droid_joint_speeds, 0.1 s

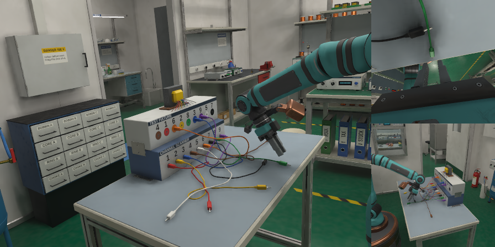R joints 18 -3 118 -14 94 156, 451 -183 57, -53 -9 -84, 16 -99 0, 24. Camera -41 804 481, 68 -68 -26, -72 -69 -9

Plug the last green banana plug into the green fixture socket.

[-0.02, 0.08, 0.10, -0.05, -0.12, 0.00, 0.79]
